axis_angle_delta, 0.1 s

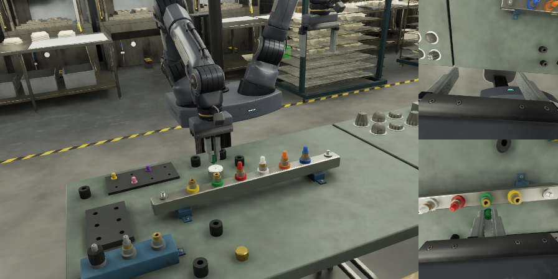R 577 -259 976, 0 0 -100, 0 -100 0, 12. L 395 207 1185, 0 0 -100, 0 -100 0, 110. Base. Camera 1429 -552 1437, -86 29 -41, 34 94 -7

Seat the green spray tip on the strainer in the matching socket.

right position: 0.5 0.5 0.1; rotation: 0.40 -0.89 0.22 0.2; gripper: 0.7
left position: 0.0 0.0 0.0
base: 0.0 0.0 0.0
